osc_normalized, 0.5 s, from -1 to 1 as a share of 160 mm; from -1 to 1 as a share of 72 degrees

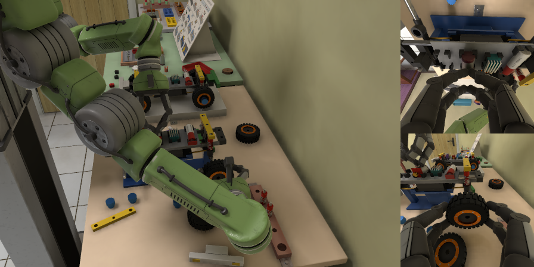R 426 -211 98, 0 93 -38, 100 1 0, 68, tips 19 -42 146, 18 43 147, -18 42 147, -18 -41 146. L 285 -80 172, 0 -56 -83, 100 0 0, 0, tips 18 8 146, 18 -5 144, -18 -6 146, -18 7 146. Base. Camera 281 -809 670, 14 80 -58, 99 -17 0

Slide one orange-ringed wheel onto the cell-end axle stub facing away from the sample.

[-0.002, 0.046, -0.016, 0.000, 0.000, 0.000, 0.16, 0.000, 0.000, 0.000, 0.000, 0.000, 0.000, 0.000, 0.000, 0.000, 0.000, 0.000, 0.000, -0.002, 0.002, 0.001, 0.000, 0.000, 0.000, 1.00, 0.000, 0.000, 0.000, 0.000, 0.000, 0.000, 0.000, 0.000, 0.000, 0.000, 0.000, 0.000, 0.000, 0.000, 0.000]
